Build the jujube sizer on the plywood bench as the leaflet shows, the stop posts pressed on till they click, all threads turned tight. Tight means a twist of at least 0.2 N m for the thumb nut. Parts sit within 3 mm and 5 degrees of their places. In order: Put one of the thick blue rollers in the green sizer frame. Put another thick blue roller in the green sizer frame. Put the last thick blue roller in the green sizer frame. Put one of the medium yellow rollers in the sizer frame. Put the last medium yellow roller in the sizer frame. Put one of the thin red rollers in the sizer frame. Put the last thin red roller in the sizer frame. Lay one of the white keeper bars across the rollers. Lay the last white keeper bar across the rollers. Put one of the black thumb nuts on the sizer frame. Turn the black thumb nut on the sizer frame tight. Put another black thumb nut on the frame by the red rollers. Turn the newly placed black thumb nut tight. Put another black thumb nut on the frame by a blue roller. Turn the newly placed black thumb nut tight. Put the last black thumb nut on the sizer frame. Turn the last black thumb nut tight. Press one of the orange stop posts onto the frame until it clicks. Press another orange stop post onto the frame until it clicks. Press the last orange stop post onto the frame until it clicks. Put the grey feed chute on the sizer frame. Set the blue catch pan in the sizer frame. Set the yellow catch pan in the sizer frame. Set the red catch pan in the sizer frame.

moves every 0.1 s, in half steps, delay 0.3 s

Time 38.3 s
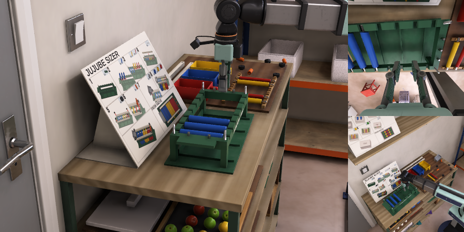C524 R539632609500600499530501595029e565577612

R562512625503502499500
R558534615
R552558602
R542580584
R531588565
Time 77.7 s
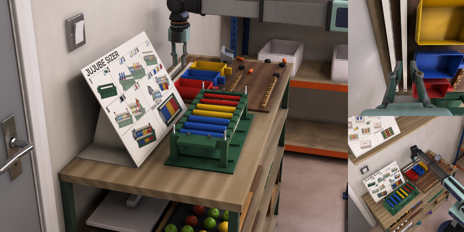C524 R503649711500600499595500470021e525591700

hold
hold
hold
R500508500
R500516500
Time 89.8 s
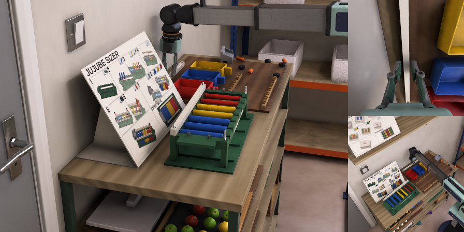C524 R494660715494600502595506469024e519602703

R500500500500500500476
R500500500
hold
hold
hold
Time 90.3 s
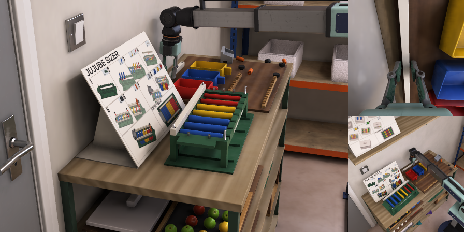C524 R494661715494600502595506469015e519603703

hold
R500476500
R503448499
R517412495
R536392488
R568398478
R597412468
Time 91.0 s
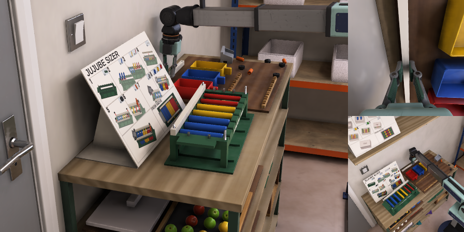C524 R494657715494600502595506469014e519597702

R615430459499498497500
R619440450
R600444430
R577448407
R554458383499500497500
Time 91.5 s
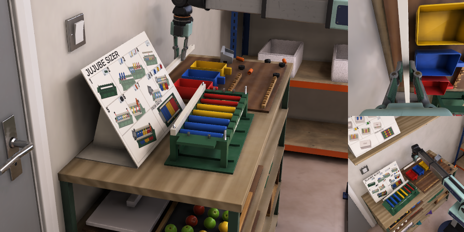C524 R509639710495600502595506469014e536582696

R540470370
R533482359
R530490355499498497500
R531494354
R529494353
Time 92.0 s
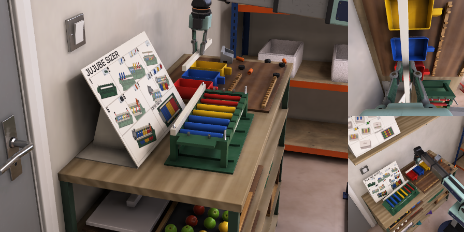C524 R523631690496600501595504469014e548575676

R529494353
R529494353
R531494354499498497500
R531494354
R531494354
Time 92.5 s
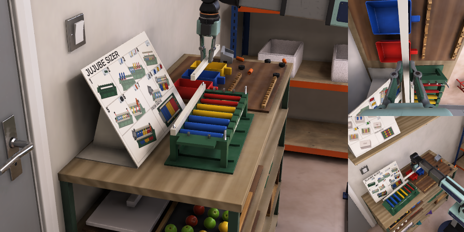C524 R528630662497600501595504470014e555575651

R529494353
R529496353498500499500
R529496353
R531496354497498497500
R531494354
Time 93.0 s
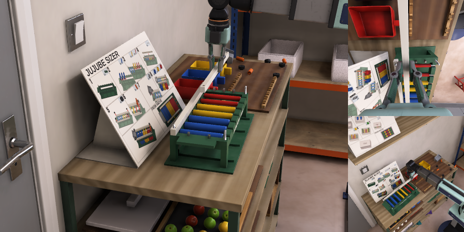C524 R534628633498600501596502471014e560574626

R531494354
R530494355
R528500367
R523506385
R516516416
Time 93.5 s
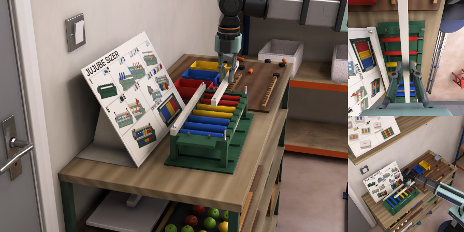C524 R540628604499600500596501471014e566573602

R509524446498500499500
R506528472
R502528488
R501520496
hold
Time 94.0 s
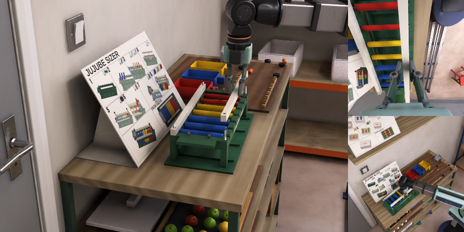C524 R543630585499600500596501471014e568576589

hold
hold
hold
R501502503
R500506504
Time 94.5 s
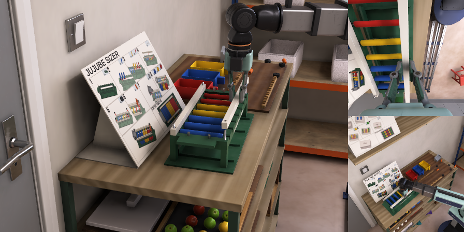C524 R544633584499600500596500471014e568578589

R500510504
R500514504
R501520503
R501524503
R502528501
R500530500
R500530500
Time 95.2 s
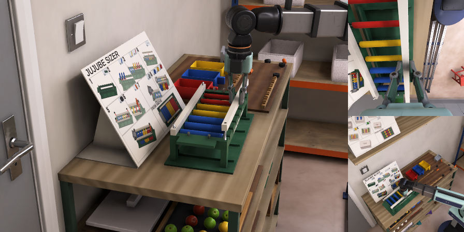C524 R544636585500600500596500471014e569581589

R500528500
R500518500
hold
hold
hold
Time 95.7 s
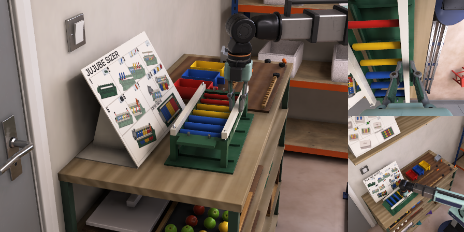C524 R544642585500600500596500471014e569585589

R500502500500500500510
hold
hold
R500500500
hold
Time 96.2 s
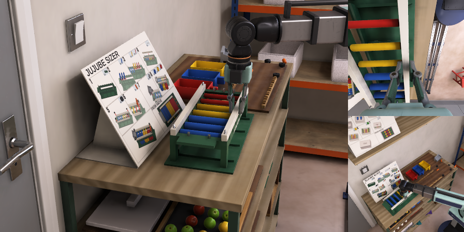C524 R544642585500600500596500471024e569586589

hold
R500490500
R500476500
R500454500
R500438500
R500438500
R500450500
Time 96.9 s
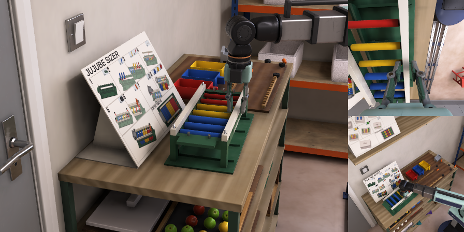C524 R544641585500600500596500472025e569583589

R500470500
hold
R500494500
hold
hold
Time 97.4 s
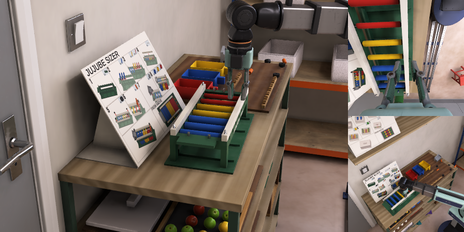C524 R544631585499600500596500472025e569576589

hold
B499500500
B494500497
B484500493
B472500488
B460499483
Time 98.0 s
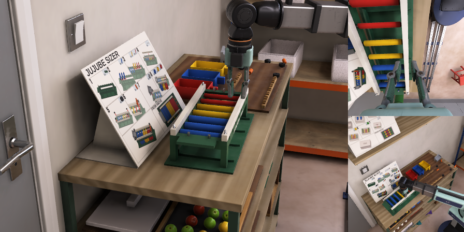C524 R544630586500600500596500471025e569576590

B451499478
B443499475
B437497472
B433495470
B432494469
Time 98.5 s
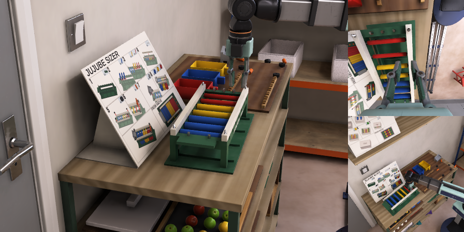C524 R549630616500600500594500465025e574576619

B432492470
B435491471
B439490473
B446490476
B455491479
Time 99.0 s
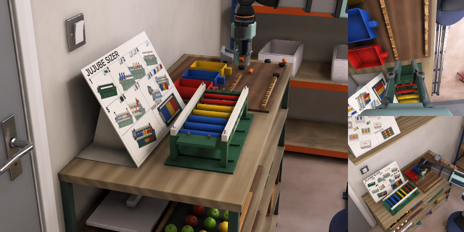C524 R558630667500600500589500455025e583576667

B465493483
B475494488
B486496494
hold
hold
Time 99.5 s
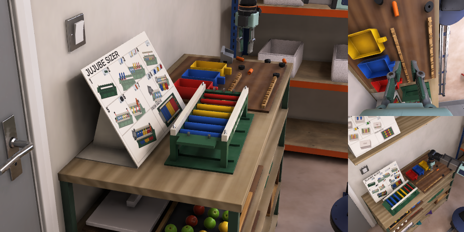C524 R565630700499600500586500449025e590576698

hold
hold
hold
hold
R504484501500490500500
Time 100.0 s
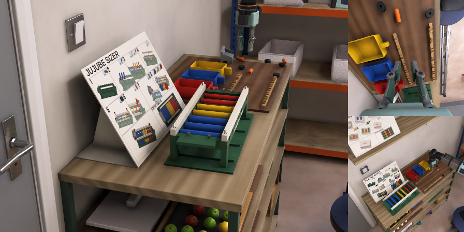C524 R565630701500600500586500449025e590576699

R509470503500478500513
R516474508500456500500
R524492511500436500500
R529510515500420500500
R533520514500412500500
R533522514500410500500
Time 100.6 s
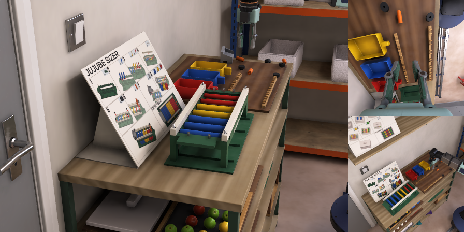C524 R567627702499600500592500461038e592573700

R533522514500410500500
R532522516500410500500
R532522516501410498500
R532522516501410498500
R532522516502410501500
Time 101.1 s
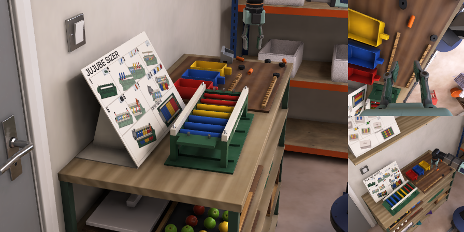C524 R573631705499600500598501518038e599576702

R533522514500410500500
R535522515500410500500
R533522514500410500500
R534522517500410500500
R532522516500410500500
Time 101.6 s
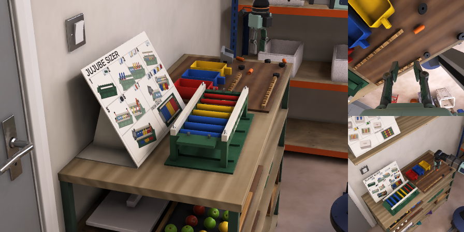C524 R580635708500600500570500571038e605580704

R532522516500410500500
R533522514502410501500
R533522514502410501500
R535522515502410501500
R532522516500410500500
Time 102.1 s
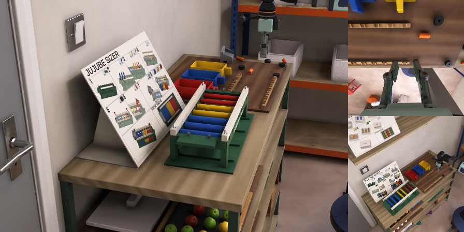C524 R586639711500600500516500599038e611584707

R532522516500410500500
R532522516500410500500
R533522514501410498500
R533522514501412498500
R531524514500420500500
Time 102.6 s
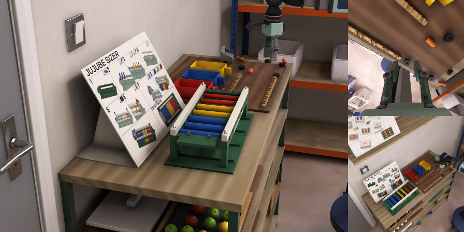C524 R592644714499600500457500590038e618587709

R526526512500430500500
R518530509500450500500
R511534506500466500500
R505534504
R504530501
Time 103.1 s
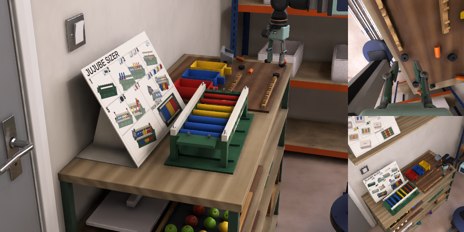C524 R598648717500600500416500555038e623591711

R502522501
hold
R500504500
hold
hold
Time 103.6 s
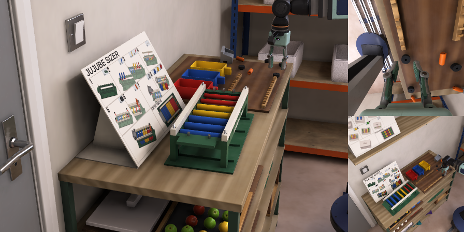C524 R600654717500600500411500545038e624595711

hold
hold
R499500497
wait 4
R500508500
R498516499
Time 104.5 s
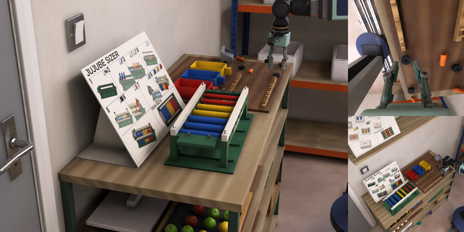C524 R599654717500600500411500545038e624595711

R499528497
R499536497
R499536497
R499530497
R500520500
R500510500
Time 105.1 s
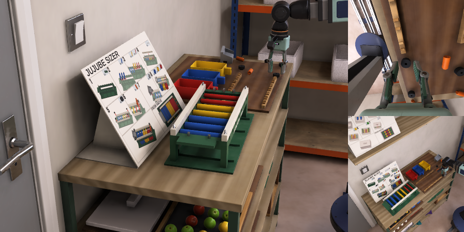C524 R599659717500600500411500545038e623599711

hold
R500500500500500500462
hold
hold
hold
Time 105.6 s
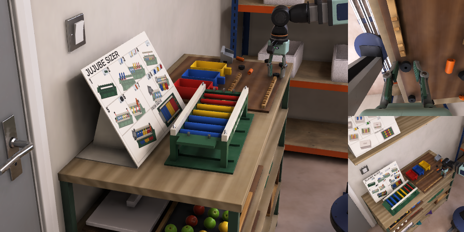C524 R599662716500600500411500545038e623601711

hold
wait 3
R500478500
R498454495500498500500
R487434476500484500500
R478430451500466500500
